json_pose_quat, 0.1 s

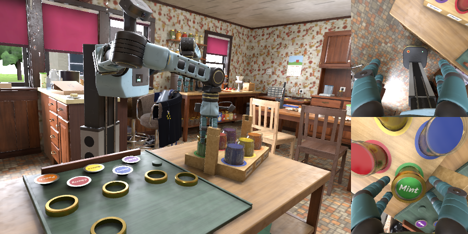R 489 -232 111, 0 0 -100, 20 -98 0, 76, tips 19 -46 131, 19 46 131, -19 46 131, -19 -45 131. L 320 102 259, 0 0 -100, 0 -100 0, 112, tips 19 66 131, 19 -66 131, -19 -66 131, -19 66 131. Base. Camera 587 -1066 340, -25 95 -19, 96 27 5
{"right": {"position": [0.489, -0.232, 0.111], "rotation": [0.001, 0.995, 0.101, -0.002], "gripper": 0.076, "thumb": [0.019, -0.046, 0.131], "index": [0.019, 0.046, 0.131], "middle": [-0.019, 0.046, 0.131], "ring": [-0.019, -0.045, 0.131]}, "left": {"position": [0.320, 0.102, 0.259], "rotation": [0.001, -1.000, 0.000, 0.001], "gripper": 0.112, "thumb": [0.019, 0.066, 0.131], "index": [0.019, -0.066, 0.131], "middle": [-0.019, -0.066, 0.131], "ring": [-0.019, 0.066, 0.131]}, "base": [0.000, 0.000, 0.000]}

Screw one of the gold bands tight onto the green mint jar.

{"right": {"rotation": [0.000, 0.995, 0.096, 0.000], "gripper": 0.062, "thumb": [0.018, -0.036, 0.132], "index": [0.019, 0.037, 0.131], "middle": [-0.019, 0.037, 0.131], "ring": [-0.019, -0.036, 0.131]}, "left": {"rotation": [0.001, -1.000, 0.000, 0.000]}}
